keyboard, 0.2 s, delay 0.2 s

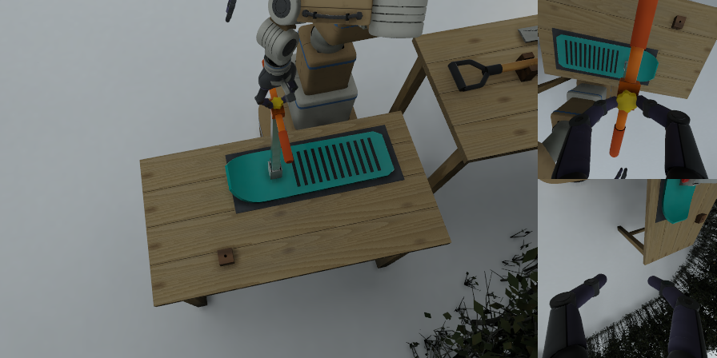R -140 1025 1004, -35 83 -44, 6 -45 -89, 60, tips 0 -38 146, 0 38 147. L 16 881 566, 1 100 0, -91 1 -42, 21, tips 0 18 145, 0 -19 146. Base. Camera 1379, -1 93 37, 100 1 0

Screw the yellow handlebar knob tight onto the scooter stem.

L> e19 x15
